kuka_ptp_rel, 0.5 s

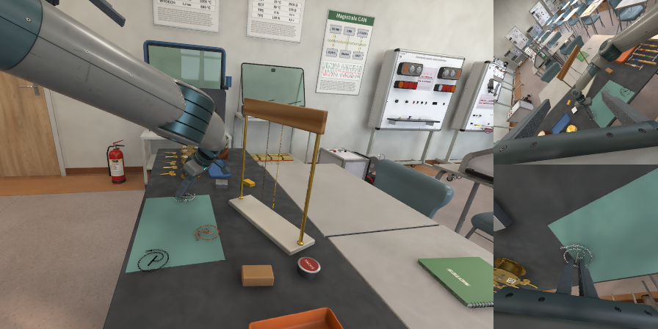R joints 63 19 -85 49 107 -62 -83, 704 -79 17, -9 52 -85, -98 -18 0, 12. L joints 75 29 -44 135 -109 86 6, 522 -6 528, 45 -67 -59, -88 -21 -43, 128. Torso joints 834. Camera 124 -671 424, 83 46 -33, 50 -86 7

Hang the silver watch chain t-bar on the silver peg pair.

R: PTP_REL {A1 -0.01, A2 -0.04, A3 0.05, A4 -0.14, A5 0.10, A6 -0.13, A7 -0.09}
R: GRIP(0.3)
